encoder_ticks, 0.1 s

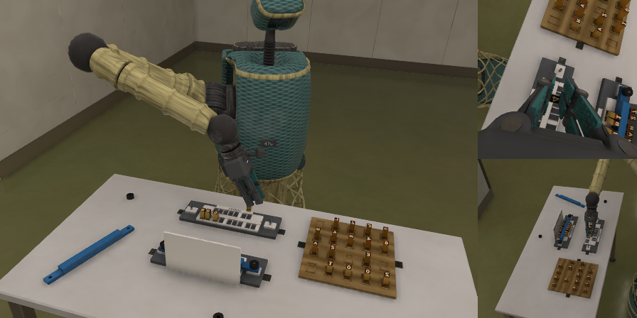R joints 138 47 49 129 117 44 -9, 582 -81 990, 13 42 -90, 96 -29 1, 18. Torso joints 544. Base. Camera 1622 -180 1703, -87 4 -49, 3 100 2
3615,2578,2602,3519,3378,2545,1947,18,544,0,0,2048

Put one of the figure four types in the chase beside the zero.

3632,2641,2581,3526,3375,2585,1906,0,544,0,0,2048
